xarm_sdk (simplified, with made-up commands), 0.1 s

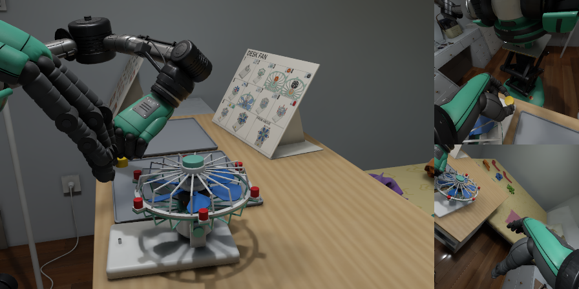R 420 -239 322, 0 0 -100, 91 42 0, 96, tips 15 -12 123, 21 106 124, 4 106 125, -13 107 122, -28 104 102. L 381 186 161, -34 23 -91, 54 84 1, 10, tips 15 -29 124, 16 -63 125, 7 -45 63, -10 -42 56, -22 -41 51. Base. Camera 574 -510 442, -2 94 -34, 100 2 -1
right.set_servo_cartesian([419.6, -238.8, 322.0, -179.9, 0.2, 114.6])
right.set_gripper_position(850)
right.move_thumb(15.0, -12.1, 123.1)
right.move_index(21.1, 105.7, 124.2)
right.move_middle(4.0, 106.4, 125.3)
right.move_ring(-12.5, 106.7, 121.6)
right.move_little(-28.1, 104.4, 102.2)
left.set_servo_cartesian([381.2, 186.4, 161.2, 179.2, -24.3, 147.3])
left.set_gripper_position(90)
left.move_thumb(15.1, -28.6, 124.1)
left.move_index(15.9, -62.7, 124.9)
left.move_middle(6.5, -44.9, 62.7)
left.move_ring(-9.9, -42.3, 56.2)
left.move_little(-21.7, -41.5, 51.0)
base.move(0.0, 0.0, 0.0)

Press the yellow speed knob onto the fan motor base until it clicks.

right.set_servo_cartesian([419.6, -239.3, 321.7, -180.0, 0.1, 114.6])
right.move_thumb(14.9, -12.0, 123.1)
right.move_index(21.1, 105.6, 124.3)
right.move_ring(-12.6, 106.7, 121.6)
left.set_servo_cartesian([354.2, 129.7, 145.9, 179.6, -24.7, 124.6])
left.set_gripper_position(0)
left.move_thumb(16.2, -39.9, 121.2)
left.move_index(17.3, -52.9, 121.8)
left.move_middle(6.5, -44.9, 62.6)
left.move_ring(-10.0, -42.5, 56.0)
left.move_little(-20.9, -40.6, 51.6)
base.move(-0.1, 0.0, 0.0)
